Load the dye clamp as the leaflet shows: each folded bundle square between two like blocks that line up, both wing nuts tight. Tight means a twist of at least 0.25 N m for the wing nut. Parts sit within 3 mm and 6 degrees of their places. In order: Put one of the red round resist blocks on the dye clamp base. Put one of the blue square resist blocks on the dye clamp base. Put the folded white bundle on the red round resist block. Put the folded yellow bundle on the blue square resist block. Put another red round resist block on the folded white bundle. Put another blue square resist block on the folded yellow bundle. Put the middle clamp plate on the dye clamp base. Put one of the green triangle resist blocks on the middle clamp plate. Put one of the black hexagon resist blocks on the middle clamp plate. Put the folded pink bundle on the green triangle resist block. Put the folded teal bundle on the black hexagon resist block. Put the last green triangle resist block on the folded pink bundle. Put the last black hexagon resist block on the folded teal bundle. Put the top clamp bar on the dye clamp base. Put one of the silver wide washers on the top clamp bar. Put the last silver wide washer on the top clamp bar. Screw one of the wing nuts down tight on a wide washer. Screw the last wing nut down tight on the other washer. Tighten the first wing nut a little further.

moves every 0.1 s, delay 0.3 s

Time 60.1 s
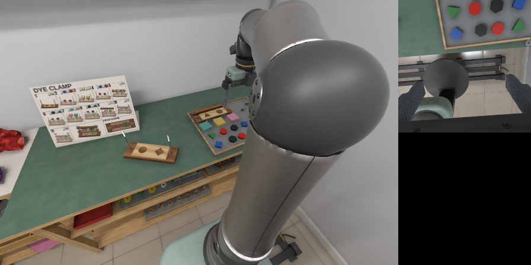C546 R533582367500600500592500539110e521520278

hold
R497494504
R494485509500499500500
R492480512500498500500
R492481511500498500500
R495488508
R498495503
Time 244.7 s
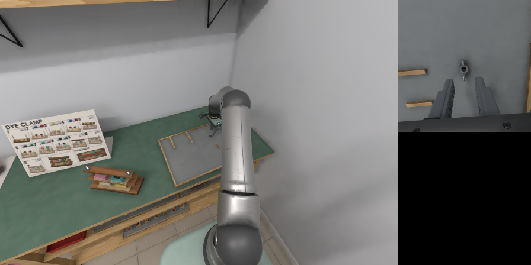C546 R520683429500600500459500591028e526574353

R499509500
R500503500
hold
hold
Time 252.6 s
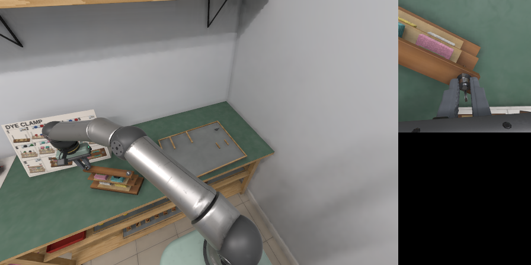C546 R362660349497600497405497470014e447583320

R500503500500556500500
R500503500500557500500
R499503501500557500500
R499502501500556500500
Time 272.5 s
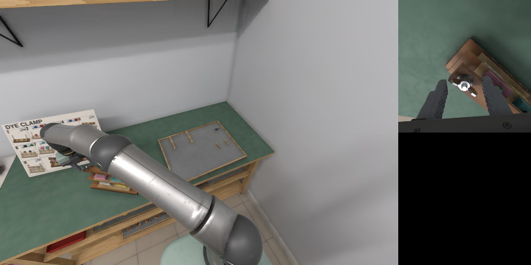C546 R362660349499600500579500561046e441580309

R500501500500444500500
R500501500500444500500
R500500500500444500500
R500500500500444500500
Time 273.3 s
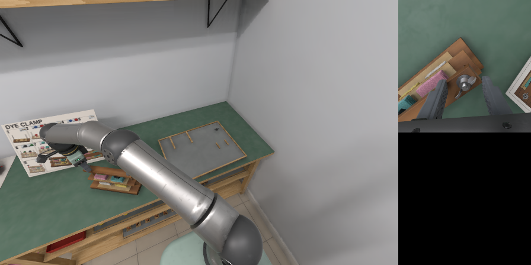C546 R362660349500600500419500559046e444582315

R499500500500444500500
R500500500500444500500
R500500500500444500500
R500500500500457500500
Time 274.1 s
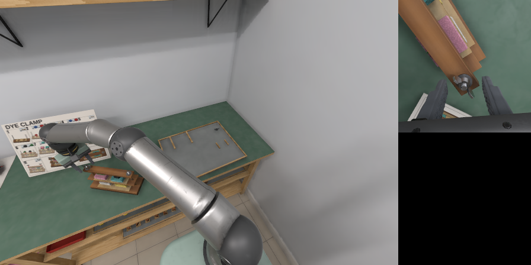C546 R362660349500600500443500418046e447585320

R500500500500500500460
R500500500500500500460
R500500500500500500468
hold
R500500500500513500500
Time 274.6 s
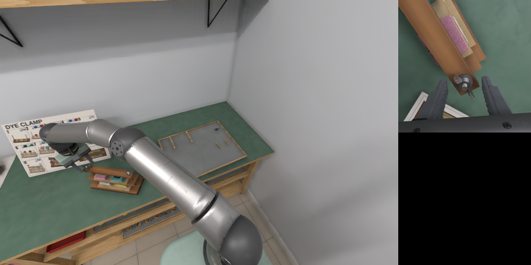C546 R362660349500600500444500417032e447585320

R500500500500536500500
R500500500500552500500
R500500500500556500500
R500500500500556500500
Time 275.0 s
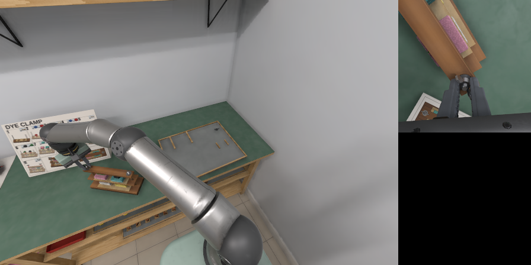C546 R362660349500600500437500422014e447585320

R500500500500557500500
R500500500500557500500
R500500500500556500500
R500500500500556500500
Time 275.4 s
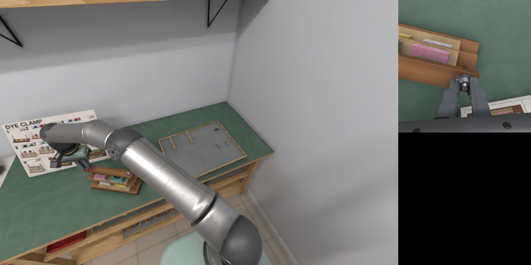C546 R362660349500600500400500493014e445583318

R500500500500557500500
R500500500500557500500
R500500500500556500500
R500500500500556500500
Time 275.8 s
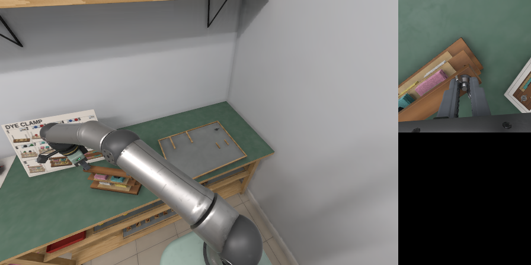C546 R362660349500600500431500572014e444582315

R500500500500556500500
R500500500500557500500
R500500500500557500500
R500500500500556500500
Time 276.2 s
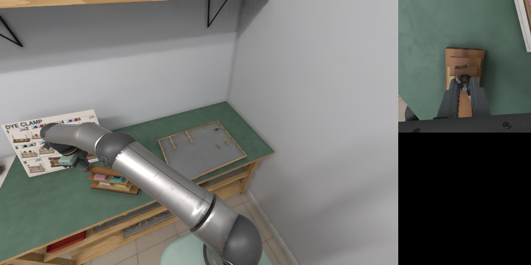C546 R362661349500600500511500599014e442581311

R500500500500556500500
R500500500500556500500
R500500500500557500500
R500500500500557500500
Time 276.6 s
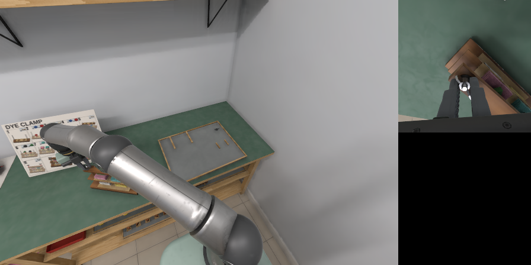C546 R362661349500600500577500564014e441580308

R500500500500556500500
R500500500500556500500
R500500500500557500500
R500500500500557500500
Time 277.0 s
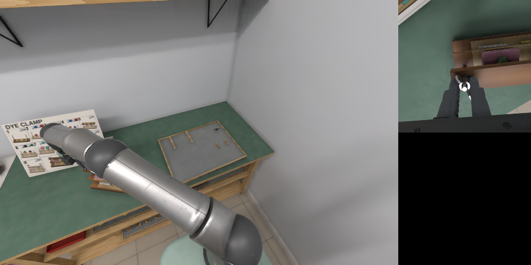C546 R362661349500600500598500482014e439581305

R500500500500556500500
R500500500500556500500
R500500500500556500500
R500500500500543500500
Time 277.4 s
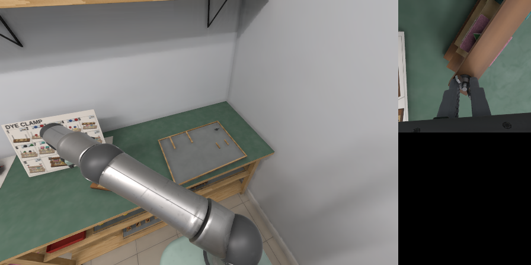C546 R362661349500600500539500408014e437582302

R500500500500521500500
hold
hold
R500500500500500500533
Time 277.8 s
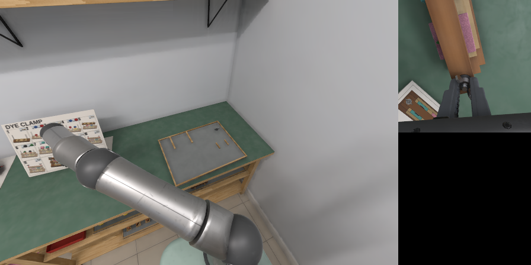C546 R362661349500600500463500407014e436583299

hold
hold
hold
R500500500500496500500
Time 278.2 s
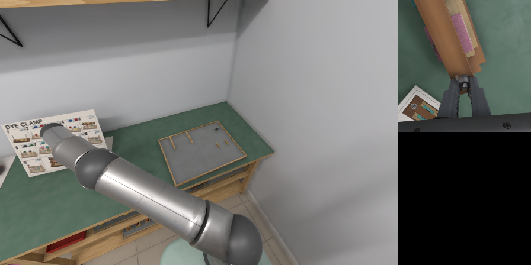C546 R362661349500600500458500409015e436583299

R500500500500476500500
R500500500500454500500
R500500500500446500500
R500500500500445500500
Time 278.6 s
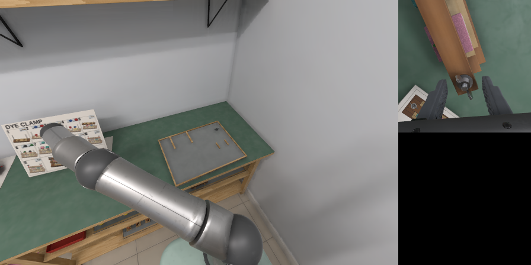C546 R362661349500600500460500408047e436583299

R500500500500444500500
R500500500500444500500
R500500501500444500500
R500500500500444500500
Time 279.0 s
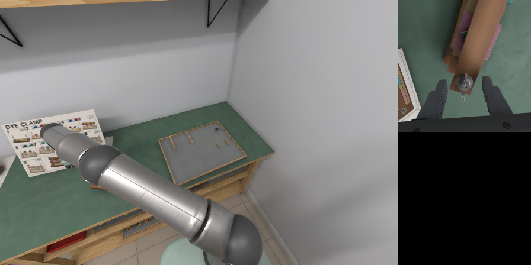C546 R362661349500600500525500403047e437582302

R500500500500445500500
R500500500500445500500
R500500500500444500500
R500500500500444500500
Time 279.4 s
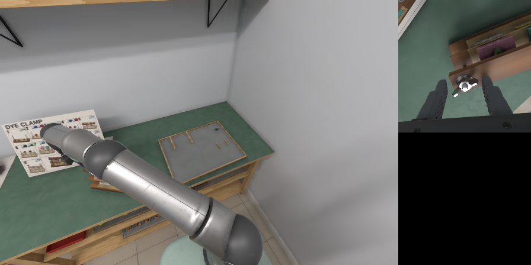C546 R362661349500600500594500467047e439581305

R500500500500445500500
R500500500500445499500
R500500500500444499500
R500501500500444500500
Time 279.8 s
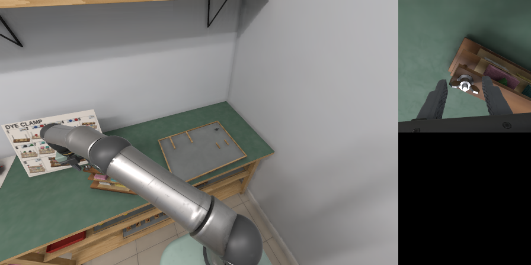C546 R362661349499600500587500550047e441581308

R500501500500444500500
R500500500500448500500
R500500500500469500500
R500500500500490500500
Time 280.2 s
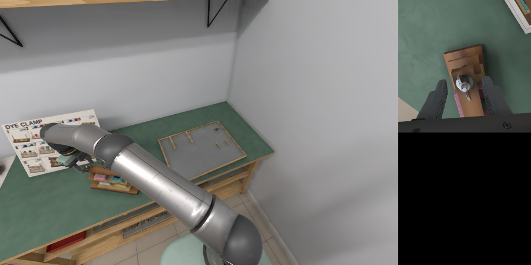C546 R362661349500600500519500598047e442582311

R500500500
hold
R500499500500500500460
R500499500500500500460
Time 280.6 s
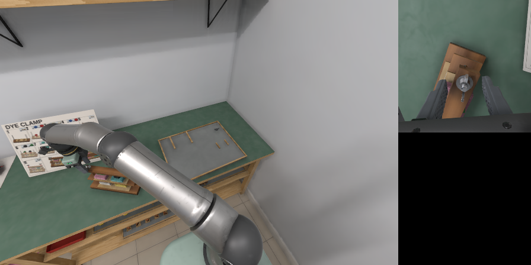C546 R362661349500600500470500595047e443582313

R500500500500500500460
R500500500500500500483
R500500500500504500500
R500500500500520500500
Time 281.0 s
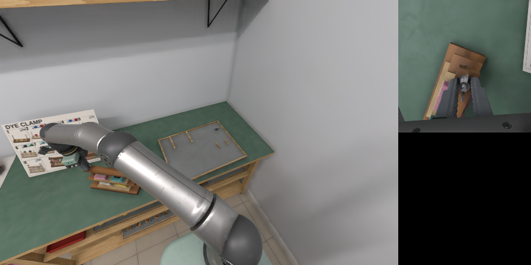C546 R362661349500600500469500595014e443582313

R500500500500538500500
R500500500500545500500
R500500500500546500500
R500500500500547500500
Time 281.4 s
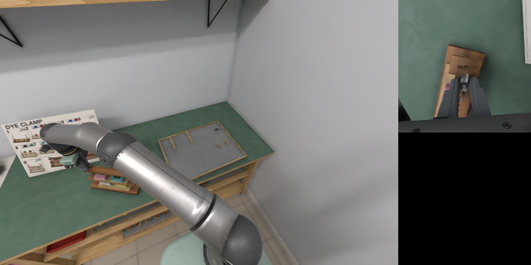C546 R362661349500600500490500600014e443582313

R500500500500547500500
R500501500500546500500
R500501500500546500500
R500501500500546500500
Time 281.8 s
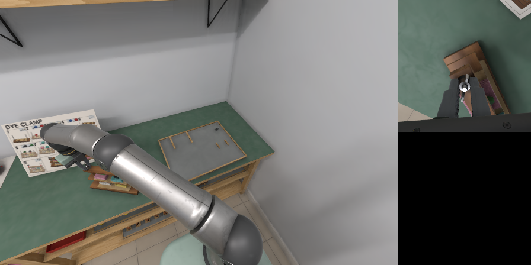C546 R362661349500600500558500581014e442581310

R500501500500543500500
R500500500500527500500
R500500500500509500500
hold
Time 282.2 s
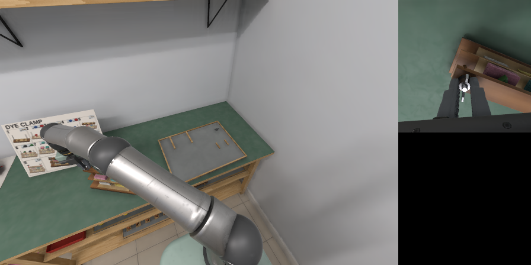C546 R362661349500600500597500524014e440581307

hold
R500500500500500500533
hold
hold
hold
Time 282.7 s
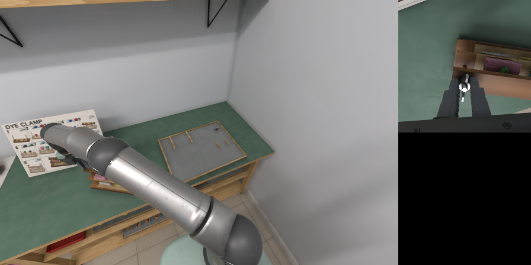C546 R362661349500600500600500508014e440581307

R501494500
R502484501500499500500
R511479507500496500500
R526481515500491500500
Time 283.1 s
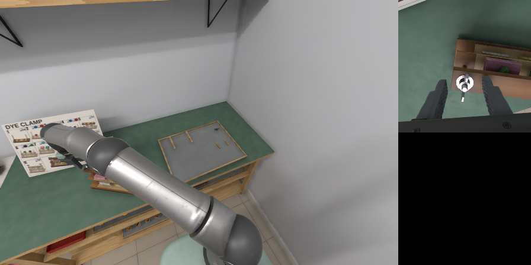C546 R362661349500600500600500508047e440581307

R538490522500488500500
R543499525500486500500
R544505525500486499500
R544505525500486500500
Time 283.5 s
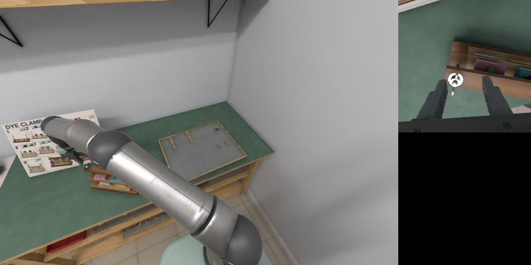C546 R368653352500600500599500515047e444573308

R544505526500485500500
R545505526500485499500
R545506526500486499500
R545506526500486500500
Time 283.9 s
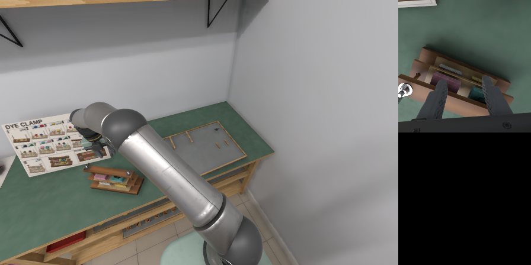C546 R388654363499600500593500536047e455561313

R545506526499486500500
R544505526500486500500
R544505526500486500500
R544505526500485500500
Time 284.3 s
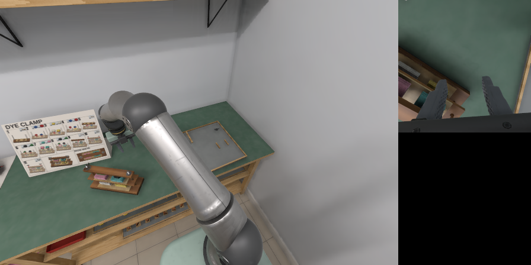C546 R408657375500600500582500557047e466556320

R545506526500485500500
R545506525500486500500
R544506525500486500500
R544506526500486500500
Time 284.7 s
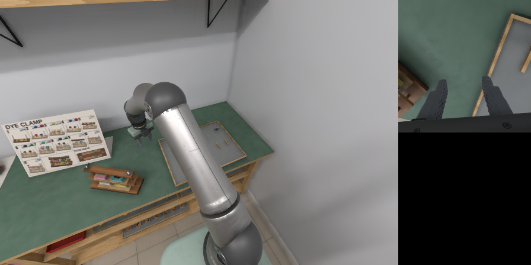C546 R428659386499600500568500574047e478553327

R545506526500486499500
R544505526500485500500
R544505526500485500500
R545506526500486500500
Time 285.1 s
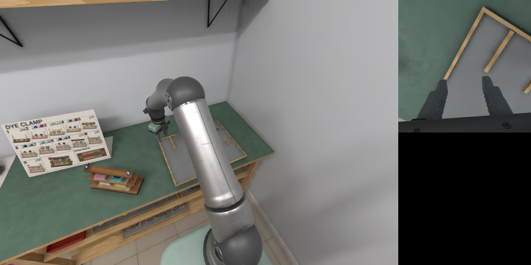C546 R448662397499600500550501587047e489554334

R544506525500486500500
R545506526501486500500
R544506526501486500500
R544506526500486500500
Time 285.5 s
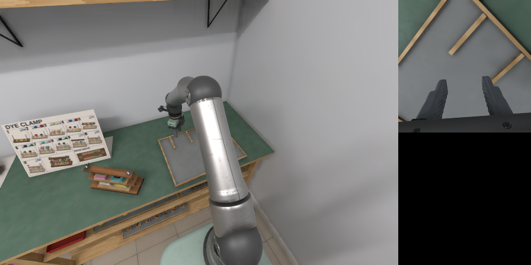C546 R468664409500600499529501596047e501557340

R545506526500485500500
R545506526500485500500
R545506526500486500500
R544506525500486500500
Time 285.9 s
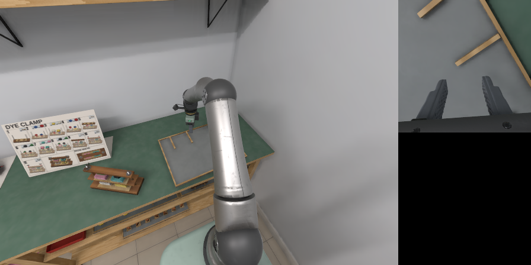C546 R488667420500600500507500600047e513562346

R544505525501486500500
R544506526501486500500
R543507525500486500500
R541508524500487500500
